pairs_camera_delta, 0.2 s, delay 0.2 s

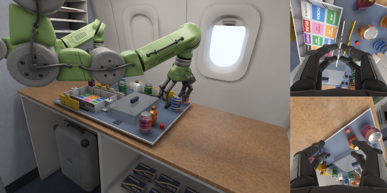R 123 5 718, -12 84 52, -92 10 -37, 69, tips 18 -43 146, 18 43 147, -18 43 147, -18 -43 147. L -261 -132 996, -2 93 37, 34 -34 88, 7, tips 18 13 144, 18 -10 143, -18 -10 143, -18 10 143. Base. Camera 435, 5 -92 -38

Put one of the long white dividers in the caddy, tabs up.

R: position x=+1 y=+0 z=+0 grip=+1 index index_x=+0 index_y=+0 index_z=+0 middle middle_x=+0 middle_y=+0 middle_z=+0 ring ring_x=+0 ring_y=+0 ring_z=+0 | L: position x=+61 y=+43 z=-5 rotation rx=+0.4 ry=+5.8 rz=+3.9 grip=+18 thumb thumb_x=+0 thumb_y=+7 thumb_z=+3 index index_x=+0 index_y=-11 index_z=+4 middle middle_x=+0 middle_y=-10 middle_z=+3 ring ring_x=+0 ring_y=+10 ring_z=+3 | base forward=+0 left=+0 turn_left=+0.0
